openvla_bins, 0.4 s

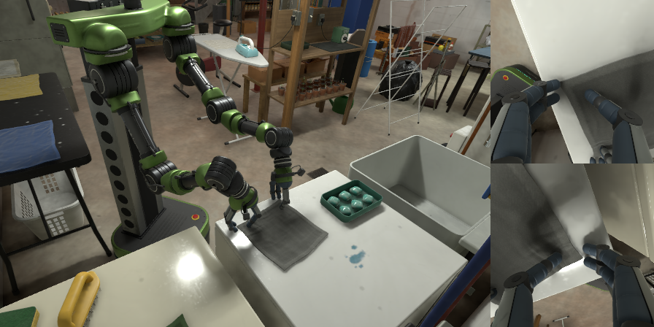R -11 202 971, -5 81 58, -98 8 -19, 31, tips 0 -24 145, 12 24 146, -12 24 146. L 124 135 1076, -5 82 57, 28 56 -78, 36, tips 0 27 145, 12 -26 146, -12 -26 146. Camera 744, 5 -82 -58

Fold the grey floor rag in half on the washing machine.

128 128 128 128 128 128 65 128 131 128 128 124 128 128 124 128 128 129 128 128 128 128 62 128 124 128 128 131 128 128 131 128
